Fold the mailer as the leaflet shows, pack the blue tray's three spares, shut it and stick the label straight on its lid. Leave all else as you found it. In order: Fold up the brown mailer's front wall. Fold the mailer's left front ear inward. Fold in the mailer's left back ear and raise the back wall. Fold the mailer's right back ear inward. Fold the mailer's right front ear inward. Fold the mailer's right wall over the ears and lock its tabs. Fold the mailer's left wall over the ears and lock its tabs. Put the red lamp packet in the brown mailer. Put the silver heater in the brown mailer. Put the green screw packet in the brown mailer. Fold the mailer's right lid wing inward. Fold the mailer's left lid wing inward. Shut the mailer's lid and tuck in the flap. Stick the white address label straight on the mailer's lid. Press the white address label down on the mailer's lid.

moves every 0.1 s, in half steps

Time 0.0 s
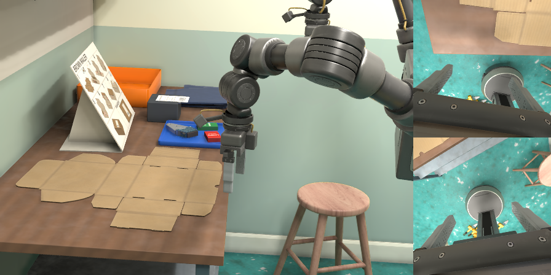C519 R579594672500600500527500596110e634512714 L522640575500600500527500596110e562557530

hold
R500496500 L500496500
R500486500e500486500 L500486500e500486500
R500472500e500472500 L500472500e500472500
R500460500e500460500 L500460500e500460500
R503452501e503456498 L501450502e500454500
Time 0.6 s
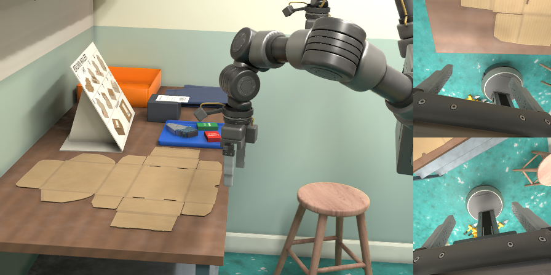C519 R579589672500600500527500596110e634507714 L522635575500600500527500596110e562552530

R500446500e504452500 L500444500e503450501
R500446500e503454498 L500446500e503452501
R500456500e500458500 L502456499e500458500
R500460500e500458500 L501460502e500460500
R500458500e500456500 L500458500e500458500
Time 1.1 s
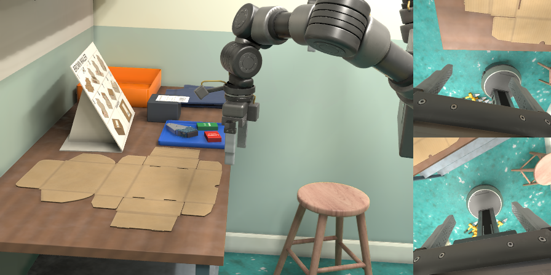C519 R578576672500600500527500596110e634496714 L522622575500600500527500596110e562540530

R501456502e500456500 L500456500e500456500
R503458501e498456501 L500458500e500458500
R503458501e498456501 L501458502e500456500
R500454500e500454500 L500454500e500454500
R500456500e500456500 L500456500e500454500
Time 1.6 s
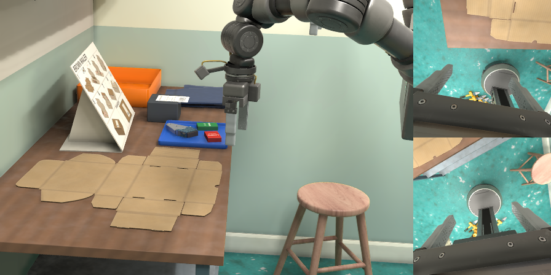C519 R579565672500600500527500596110e634484714 L522611575500600500527500596110e562529530

R500458500e500458500 L500458500e500458500
R500458500e498458501 L500458500e500458500
R500462500e497458502 L500462500e499460498
R500474500e493462504 L500474500e497466499
R500488500 L500488500
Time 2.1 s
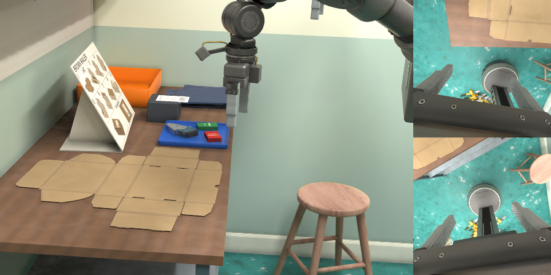C519 R579556672500600500527500596110e634474714 L522601575500600500527500596110e562519530

L500496500
hold
R500496500
hold
hold
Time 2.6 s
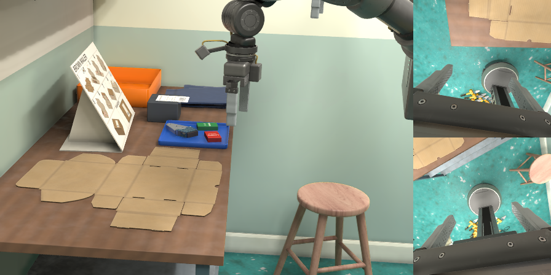C519 R579555672500600500527500596110e634473714 L522601575500600500527500596110e562518530

hold
R498500501500502500500
R497502499500506500500
R496506500498512501500
R493508500496516500500
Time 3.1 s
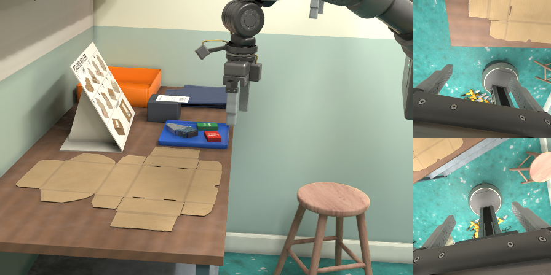C519 R578556672500600500531500595110e633473715 L522601575500600500527500596110e562518530

R488510500496522500500
R486512499496528500500
R483514498496534500500
R481518499495538499500e479512512
R478522499493544500500e475514512
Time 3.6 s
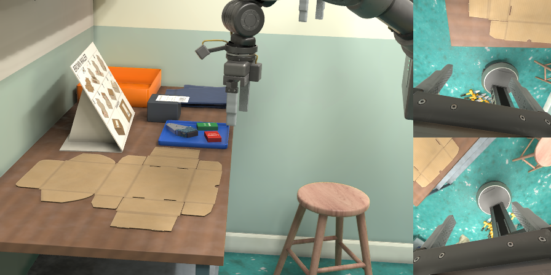C519 R574559672499600496554504584110e628476718 L522601575500600500527500596110e562518530

R477524500493548500500e472516516
R476526498492554498500e468520521
R474528499491556496500e466524522
R471530498491562496500e465526523
R471534498490566494500e464530525
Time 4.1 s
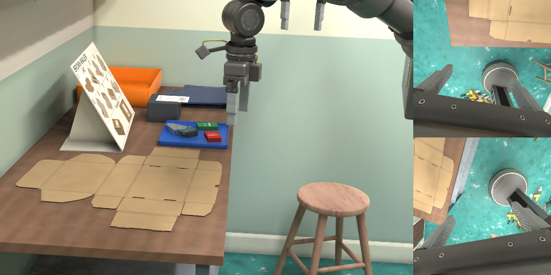C519 R568566672498599489587507549110e620482722 L522601575500600500527500596110e562518530

R469536499489570493500e464532525
R470538501488574491500e462534526
R468540500488578491500e460538527
R468544500487580489500e460540527
R469548502488584486500e462544526
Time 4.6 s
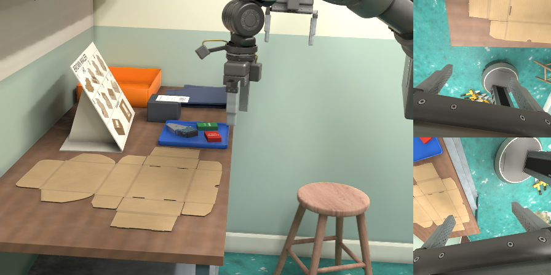C519 R560576671496598481599501485110e610491729 L522601575500600500527500596110e562518530

R470548501487586485500e463546528
R471550503486586483500e463550528
R471552503485588481500e466550529
R473554506486590480500
R473554506487590477500
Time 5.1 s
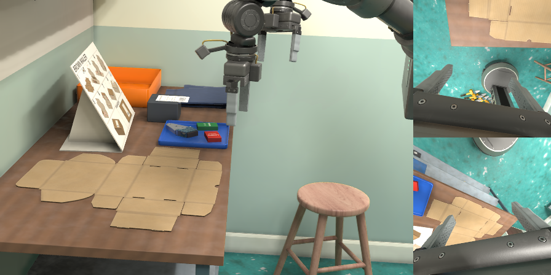C519 R552589672493596473560482422110e600503735 L522601575500600500527500596110e562518530

R473556506487590477500
R476556507486590476500e473556525
R479558508486590476500e476554523
R482558508486588476500e479554524
R484558509486586476500e481556523
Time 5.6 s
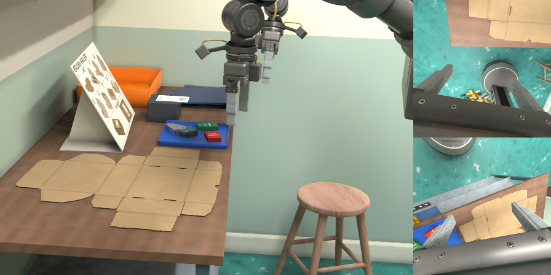C519 R546604674490594468483466407110e593518741 L522601575500600500527500596110e562518530

R485558511487584473500e482558522
R488556511488582475500e485554518
R490558510488580475500e487552517
R493556511488576475500
R495552512489572476500
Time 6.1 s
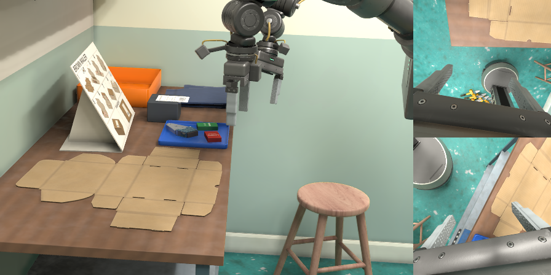C519 R543618677487593465421469447110e589532746 L522601575500600500527500596110e562518530

R496552514490570478500
R497548511491564480500
R499546510491562480500e495538507
R499542510492556482500
R502540511492552482500
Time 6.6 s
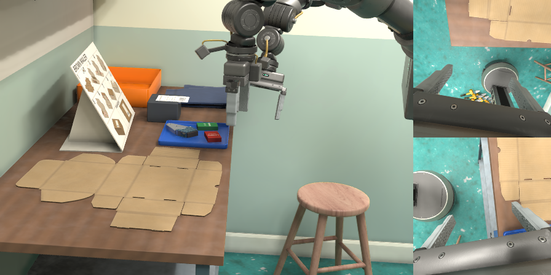C519 R543631679485593466401484501110e588543750 L522601575500600500527500596110e562518530

R502536511493546483500
R503532510495540487500
R502526508496534489500
R503522505495530491500
R502518503496524493500
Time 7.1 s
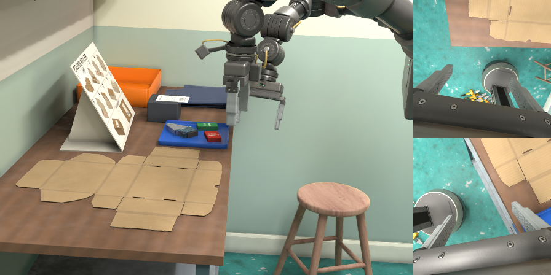C519 R543639682483593466407496536110e588551752 L522601575500600500527500596110e562518530

R502514503497518495500
R501508502500512496500
R501504502e498496497
Re499494498
hold
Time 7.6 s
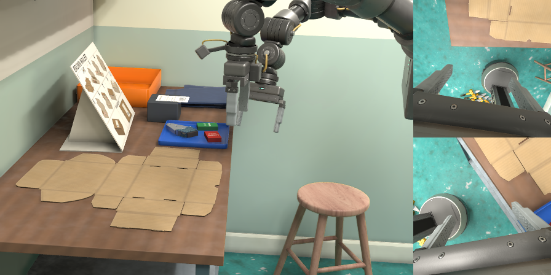C519 R543641682483593467410500544110e588553752 L522601575500600500527500596110e562518530

hold
hold
L501500502
L502506511498508501500
L505516529492522502500
L513532555488542503500
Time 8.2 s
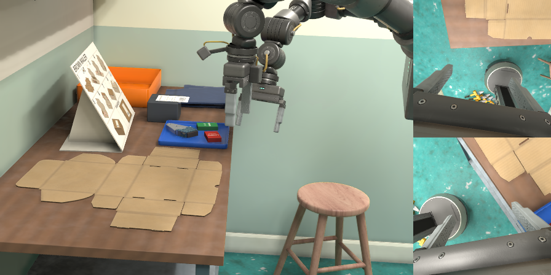C519 R543641682483593467410499544110e588553752 L523603578499600497536503593110e560518532

L525548583485560502500
L538564605483578503500e446516598
L557578622484592500500e442528619
L583588632489600497500e445540633
L608594634493604492500e453552638
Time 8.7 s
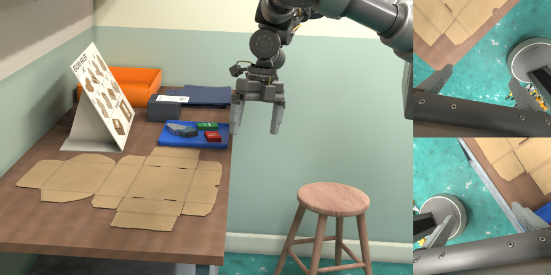C519 R543641682483593467410500544110e588553752 L537622607492599487590512542110e548523559

L628590629499602491500
L642584617505598488500
L648570599510590485500
L637554578512576484500
L613538555510558485500
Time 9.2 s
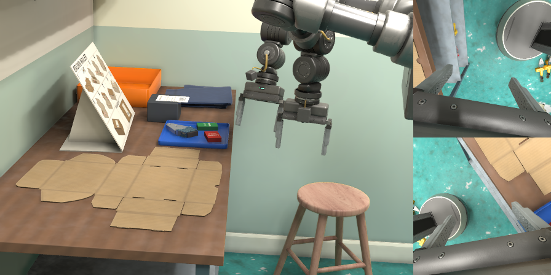C519 R543641682483593467410500544110e588553752 L572640632497600497594502467110e542538591

L577522534507538489500
L539510515504518495500
hold
hold
hold
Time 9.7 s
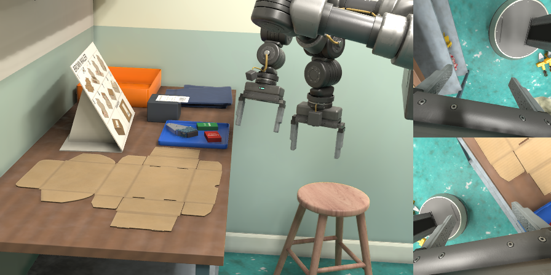C519 R543641682483593467410500544110e588553752 L579642635500600500589500455110e542542598

hold
hold
B507500505
B518500514
B531501524
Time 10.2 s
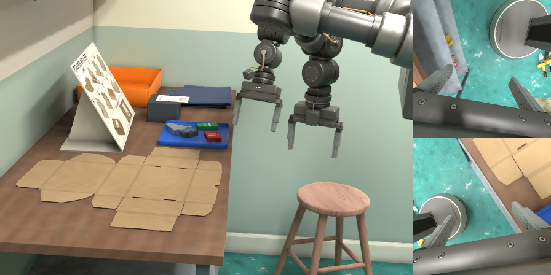C519 R539640680483593466409499542110e583553751 L576641634499600500591501458110e540542597

R490506499499500498500 L492504498 B543501533
B553502540
B560502545
B565503550
B567503550
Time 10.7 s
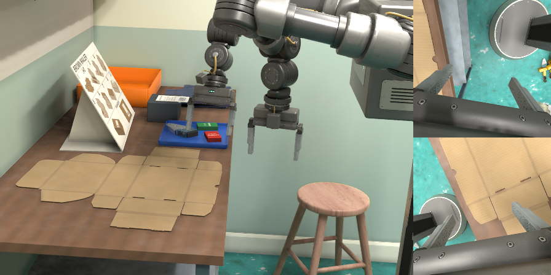C519 R503641665490593464404500527110e540553744 L547642626500600500596500473110e520542584

B566503550
R498500497 B561503545
B555502542
B545502533
R505496501 B534501525
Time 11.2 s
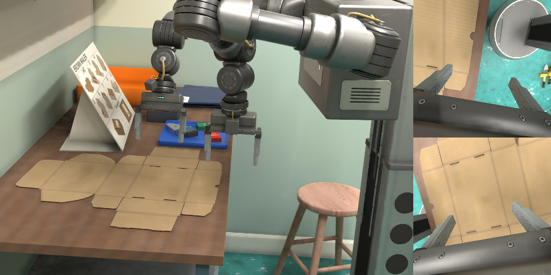C519 R474641647495593463401500514110e495553727 L522642614500600500599500486110e500542567

R506496503 B522501517
R505498504 L504498502
hold
hold
hold
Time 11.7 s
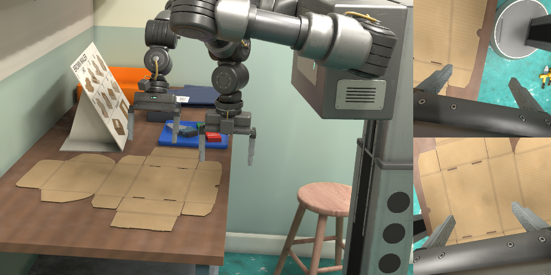C519 R469641644496593463401500511110e487553724 L519642612500600500599500489110e497542564

hold
R496504498500500500460 L497504499500500500460
R498512492500500500460 L500510507500500500460
R500522484497500499460 L503522517500500500460
R496546470496500500460 L501544530500500500460
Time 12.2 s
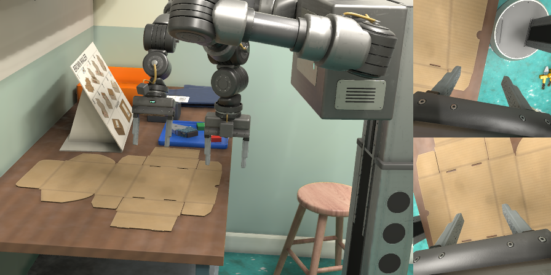C519 R469644641496592462401500511069e487555723 L519645613500600500599500489072e496544565

R492568458494500501468 L499564538500500500460
R490580450493500500500 L498576540500500500460
R488576451493500500500 L499574538502500499460
R494562462494500501500e500548468 L502560527502500499460
R498546476 L503540512
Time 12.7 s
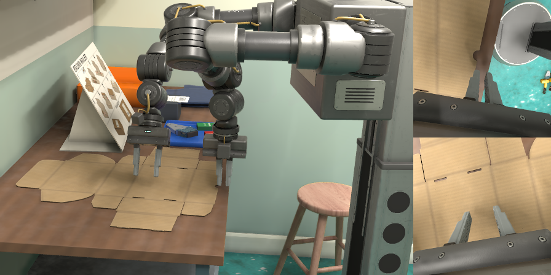C519 R466661631496590457401501510044e485570713 L518661622501600500599499489011e495561575

R499534491 L500518504
R499530498
R498528501498502501500
R500530500 L500500500
R500532500
